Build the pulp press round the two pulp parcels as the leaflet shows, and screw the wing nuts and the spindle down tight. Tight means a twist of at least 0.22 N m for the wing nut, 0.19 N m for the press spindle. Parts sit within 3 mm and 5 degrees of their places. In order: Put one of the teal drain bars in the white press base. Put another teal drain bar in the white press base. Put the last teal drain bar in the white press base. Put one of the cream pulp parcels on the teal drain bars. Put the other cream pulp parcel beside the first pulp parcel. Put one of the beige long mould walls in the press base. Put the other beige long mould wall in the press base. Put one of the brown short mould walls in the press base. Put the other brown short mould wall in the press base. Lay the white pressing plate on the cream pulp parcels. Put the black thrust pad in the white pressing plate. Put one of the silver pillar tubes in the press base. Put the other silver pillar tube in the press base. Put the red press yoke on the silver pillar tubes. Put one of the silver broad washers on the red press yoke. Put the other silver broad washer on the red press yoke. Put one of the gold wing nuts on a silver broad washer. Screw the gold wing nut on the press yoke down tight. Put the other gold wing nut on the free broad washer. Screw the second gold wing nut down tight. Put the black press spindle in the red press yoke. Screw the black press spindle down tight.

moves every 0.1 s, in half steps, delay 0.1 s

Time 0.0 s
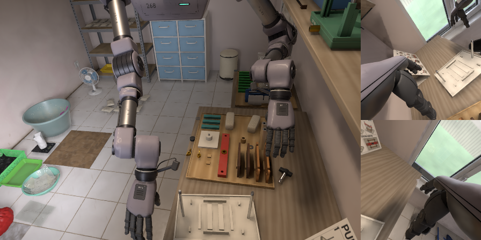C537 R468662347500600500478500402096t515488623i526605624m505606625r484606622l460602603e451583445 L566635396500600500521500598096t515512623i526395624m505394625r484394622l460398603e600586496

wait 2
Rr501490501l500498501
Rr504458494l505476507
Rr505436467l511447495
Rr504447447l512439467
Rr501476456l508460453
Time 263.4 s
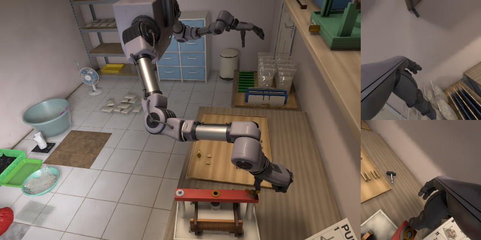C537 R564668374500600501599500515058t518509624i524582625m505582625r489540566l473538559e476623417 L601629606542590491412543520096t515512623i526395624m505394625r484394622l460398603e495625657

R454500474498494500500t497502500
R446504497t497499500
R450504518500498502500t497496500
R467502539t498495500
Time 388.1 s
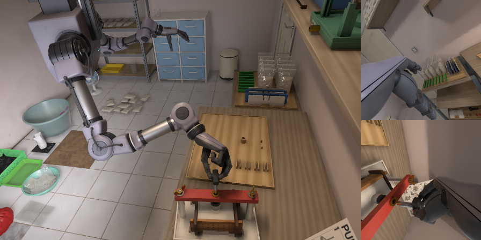C537 R519650376493569428600500491018t516530624i522563625m505562625r488543556l472540551e422641408 L491629618542590506410543488096t515512623i526395624m505394625r484394622l460398603e374625630

R501504496512500500500
R499504494512500500500
R499504496510500500500
R500506500508500499500
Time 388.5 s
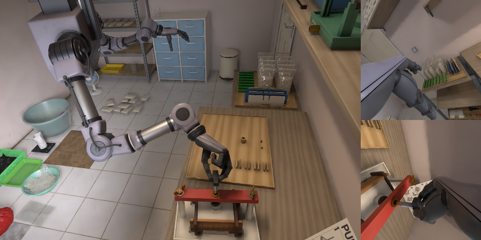C537 R519651376493574433600501491018t516530624i522563625m505562625r488543556l472540551e422639405 L491629618542590506410543488096t515512623i526395624m505394625r484394622l460398603e374625630

R500506500
R500506500
R500506500
R500508500
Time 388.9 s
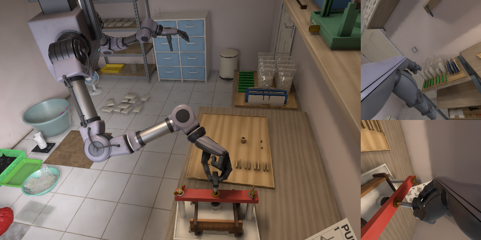C537 R519653376493576435600501491018t516530624i522563625m505562625r488543556l472540551e421638404 L491629618542590506410543488096t515512623i526395624m505394625r484394622l460398603e374625630

R500510500
R500512500
R500514500
R500516500
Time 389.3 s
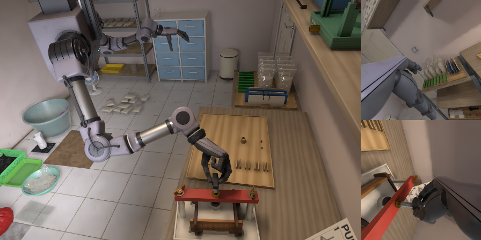C537 R519655376493576435600501491018t516530624i522563625m505562625r488543556l472540551e421639405 L491629618542590506410543488096t515512623i526395624m505394625r484394622l460398603e374625630

R500514500
R500512500
R500510500
R500508500
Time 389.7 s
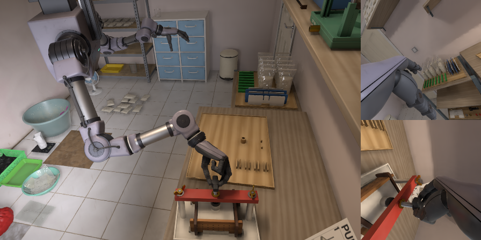C537 R519658376493576435600501491018t516530624i522563625m505562625r488543556l472540551e420640406 L491629618542590506410543488096t515512623i526395624m505394625r484394622l460398603e374625630

hold
R500502500t504537483
hold
hold
R502502498500516500500
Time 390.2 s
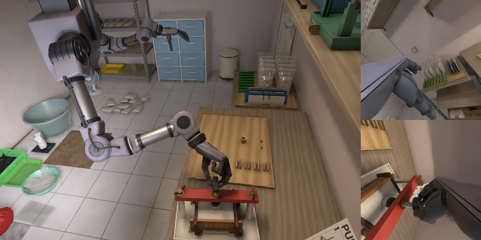C537 R519659376493576435600501491018t516530624i522563625m505562625r488543556l472540551e420640407 L491629618542590506410543488096t515512623i526395624m505394625r484394622l460398603e374625630

R505502497500536500500
R507502497500550500500
R507502495498558500500
R507502495498562502500
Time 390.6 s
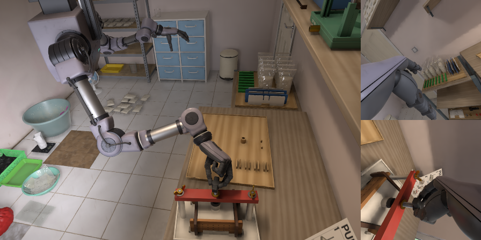C537 R519659376477576440593501464018t515530624i522563625m505562625r488543556l472540551e428642415 L491629618542590506410543488096t515512623i526395624m505394625r484394622l460398603e374625630

R507500493500562502500
R505500493500556500500
R503502494498546500500t503529489i499485495m500487495
R501502496498526502500t501510497i500495498m500496498
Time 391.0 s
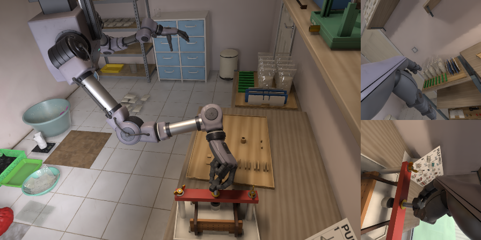C537 R520659375454576455571501430018t515530624i522562625m505562625r488543556l472540551e445638425 L491629618542590506410543488096t515512623i526395624m505394625r484394622l460398603e374625630

Rt500499500i500501500m500501500
R498500498500502500500
Ri500501500m500501500
Rt500500499i500501500m500501500
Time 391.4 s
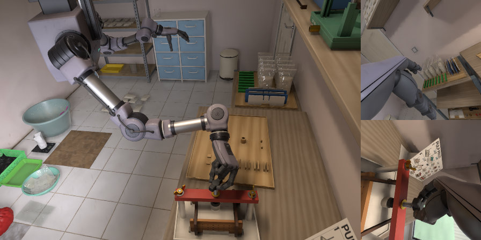C537 R520659375450576458565501424022t515527624i522564625m505564625r488543556l472540551e449635427 L491629618542590506410543488096t515512623i526395624m505394625r484394622l460398603e374625630

Rt500498500i500503500m500503500
Rt500494500i501507500m500507500r500499503l500499502
Rt500491500i501510500m500510500r500498506l500499504
Rt500490500i501511500m500511500r500498508l500499505
Rt500490500i501511500m500511500l500499505
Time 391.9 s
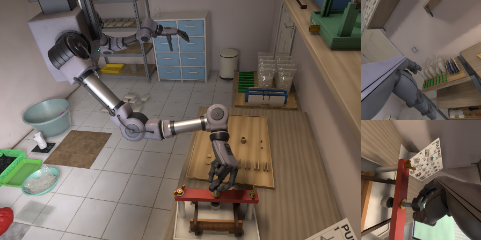C537 R520659375450576458565501424034t515522624i523571625m505570625r488541558l472539552e449635427 L491629618542590506410543488096t515512623i526395624m505394625r484394622l460398603e374625630

Rt500490500i501511500m500511500r500499504l500499504
Rt500490500i501510500m500511500r500500503l500499504
Rm500507500r500500502
hold
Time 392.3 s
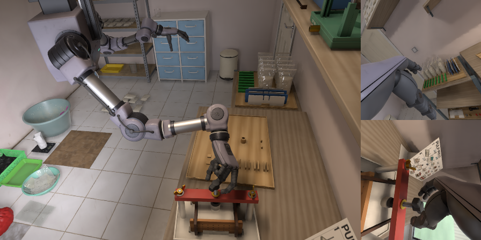C537 R520659375450576458565501424059t515510624i524584625m505584625r489540565l473538558e449635427 L491629618542590506410543488096t515512623i526395624m505394625r484394622l460398603e374625630

hold
R500500500502500498500
R498500498508500489500
R495498495518500479500
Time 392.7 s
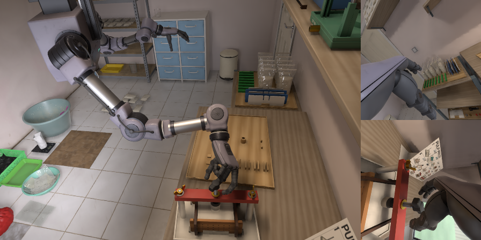C537 R520659375451577459565501424066t515506624i524587625m505587625r489540566l473538560e449635427 L491629618542590506410543488096t515512623i526395624m505394625r484394622l460398603e374625630

R493494493528500464500
R491494492536500453500
R489494492541500450500
R489494494541500452500
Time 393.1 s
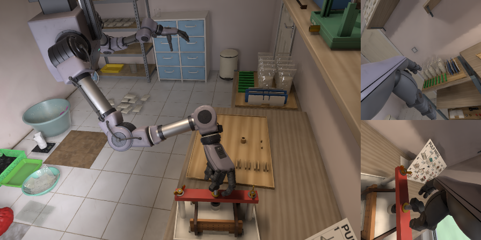C537 R519659374475594478565500424066t515506624i524587625m505587625r489540566l473538560e439637415 L491629618542590506410543488096t515512623i526395624m505394625r484394622l460398603e374625630

R492496497533500461500
R496498499523500473500
R500500500513500486500
R500500500
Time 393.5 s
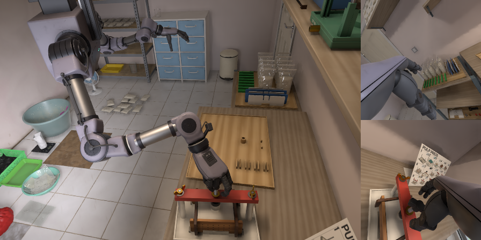C537 R519659375499600498565499424066t515506624i524587625m505587625r489540566l473538560e423631396 L491629618542591506410543488096t515512623i526395624m505394625r484394622l460398603e374625630

R500500500502500498500
hold
hold
R520500499
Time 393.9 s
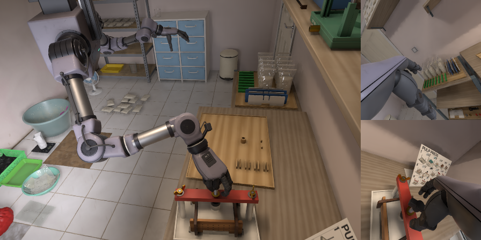C537 R519659375500600500565500424066t515506624i524587625m505587625r489540566l473538560e422629394 L491629618542590506410543488096t515512623i526395624m505394625r484394622l460398603e374625630

R543500499
R558500494
R559502477
R544502459
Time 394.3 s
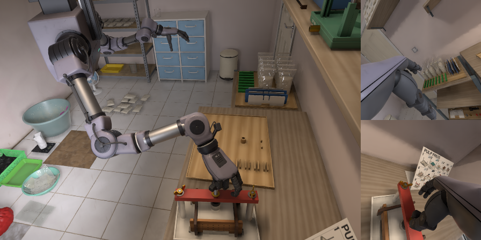C537 R528659374500600500565500424068t514505624i524587625m505587625r489540566l473538560e430631401 L491629618542590506410543488096t515512623i526395624m505394625r484394622l460398603e374625630

R525500445498498500500t501503500
R498500443
R473500447498496500500t500505500
R451500463500494500500t499505500
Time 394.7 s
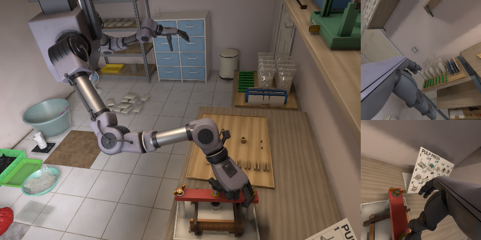C537 R532659363500600500566500425068t517505624i524587625m505587625r489540566l473538560e437628401 L491629618542590506410543488096t515512623i526395624m505394625r484394622l460398603e374625630

R443502488500492500500
R444504521500490500500t497500500
R456504545500488500500
R482504560502488500500t498497501
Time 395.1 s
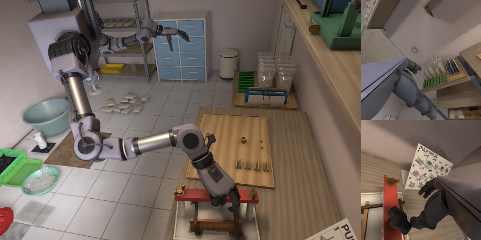C537 R521659362500600499571499429062t515511624i524587625m505587625r489540566l473538560e423623389 L491629618542591506410543488096t515512623i526395624m505394625r484394622l460398603e374625630

R507502564502488500500t499496501
R535502555502486500500t500495500
R554502540500484500500t501496500
R561502512500484500500t503497500
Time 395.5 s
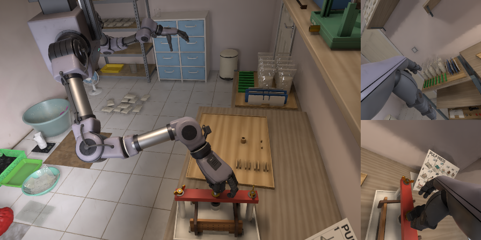C537 R523660374500600500577500437067t512506625i524587625m505587625r489540566l473538560e422627392 L491629618542591506410543488096t515512623i526395624m505394625r484394622l460398603e374625630

R561500486500484500500
R545500461500484500500t504503500
R523500449500482500500
R493500446498480498500t501506500
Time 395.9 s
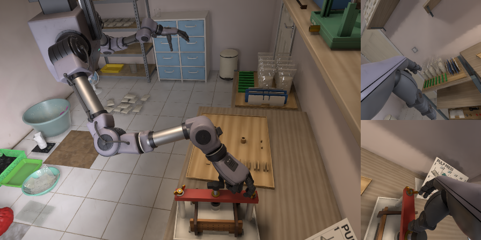C537 R534660371499600500585501447071t516502624i524587625m505587625r489540566l473538560e434629400 L491629618542590506410543488096t515512623i526395624m505394625r484394622l460398603e374625630

R467500454498480498500t499505500
R448502473498480500500t497504500
R441502500500480500500
R448502532502478500500t497499500
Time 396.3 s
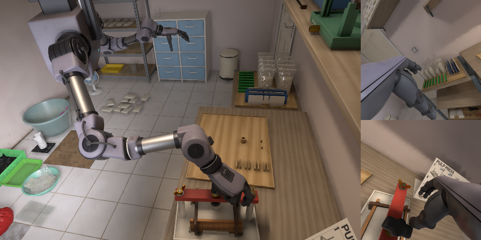C537 R528660363500600499591499459062t517510624i524587625m505587625r489540566l473538560e427622390 L491629618542590506410543488096t515512623i526395624m505394625r484394622l460398603e374625630

R462504554502478500500t498497500
R488504569502478500500t499496500
R513504569502478500500t500495500
R538502553502478500500t501496500
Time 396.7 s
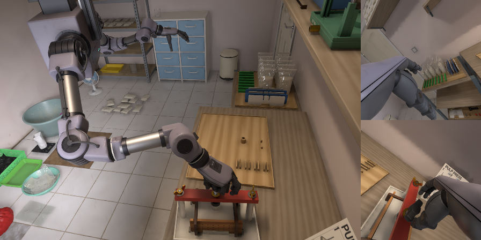C537 R522661374500600499597500475064t513508624i524587625m505587625r489540566l473538560e416616382 L491629618542591506410542488096t515512623i526395624m505394625r484394622l460398603e374625630

R555502534500478500500t502498500
R559500508500478500500t503500500
R555500485500478500500t503503500
R535498459500480500500t502505500
